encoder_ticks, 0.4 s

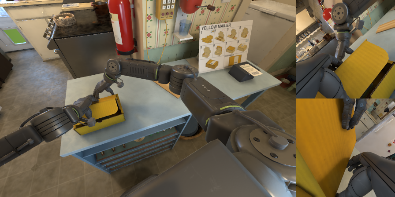R joints 73 23 -79 68 98 -58 -46, 607 -29 852, 3 0 -100, 15 99 0, 65, tips 13 1 105, 18 79 105, 3 78 105, -11 79 102, -23 79 90. L joints 67 43 -80 128 30 -67 69, 491 32 919, 17 -19 -97, -90 38 -23, 81, tips 12 13 101, 17 -90 104, 3 -91 104, -10 -91 101, -24 -86 87. Torso joints 680. Base. Head -28 50. Camera 142 -36 1346, 55 -30 -78, -47 -88 1
2875,2314,1146,2822,3162,1393,1519,65,13,1,105,18,79,105,3,78,105,-11,79,102,-23,79,90,2812,2533,1141,3505,2386,1283,2828,81,12,13,101,17,-90,104,3,-91,104,-10,-91,101,-24,-86,87,680,0,0,2048,1729,2618

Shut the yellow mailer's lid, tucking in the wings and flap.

2875,2313,1146,2820,3162,1392,1518,66,13,0,105,18,79,105,3,79,105,-11,79,102,-23,79,90,2684,2548,1143,3519,2068,1363,2912,81,13,7,103,17,-84,105,3,-86,105,-10,-91,102,-24,-82,88,680,0,0,2048,1729,2618
